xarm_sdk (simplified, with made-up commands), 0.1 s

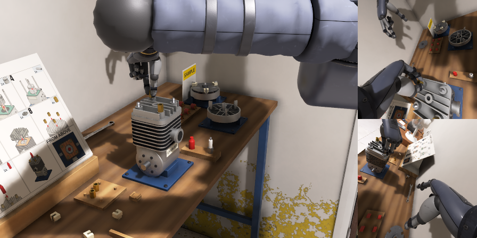R 601 -326 1093, 0 0 -100, 48 88 0, 96, tips 15 -12 123, 24 104 125, 7 106 125, -10 40 66, -21 39 59. L 491 -64 1020, 0 0 -100, -49 87 0, 4, tips 17 -37 124, 24 -56 126, 6 -55 125, -10 -43 56, -22 -42 51. Base. Camera 176 841 1380, 24 -88 -42, -97 -25 -1
right.set_servo_cartesian([600.8, -326.1, 1093.0, -179.8, 0.1, 151.3])
right.set_gripper_position(850)
right.move_thumb(15.3, -12.1, 122.7)
right.move_index(23.6, 103.6, 125.1)
right.move_middle(6.5, 105.8, 125.3)
right.move_ring(-9.8, 40.4, 65.9)
right.move_little(-21.0, 39.3, 59.4)
left.set_servo_cartesian([491.5, -63.6, 1020.2, 179.8, -0.1, -150.7])
left.set_gripper_position(35)
left.move_thumb(17.2, -36.6, 124.3)
left.move_index(24.4, -56.3, 125.8)
left.move_middle(6.1, -54.9, 124.9)
left.move_ring(-10.0, -42.6, 55.9)
left.move_little(-21.8, -41.7, 50.9)
base.move(0.0, 0.0, 0.0)

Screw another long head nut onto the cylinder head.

right.set_servo_cartesian([600.2, -326.5, 1092.1, -179.8, 0.1, 151.3])
right.move_thumb(15.2, -12.2, 122.7)
right.move_index(23.7, 105.3, 124.4)
right.move_middle(6.6, 106.0, 125.3)
right.move_ring(-9.8, 40.5, 66.0)
right.move_little(-20.6, 39.3, 59.3)
left.set_servo_cartesian([492.3, -63.4, 1019.9, 179.8, -0.1, -168.1])
left.set_gripper_position(0)
left.move_thumb(16.1, -48.6, 120.3)
left.move_index(22.1, -47.3, 122.6)
left.move_middle(6.1, -50.5, 122.5)
left.move_ring(-10.3, -42.1, 56.0)
left.move_little(-21.3, -41.5, 51.1)
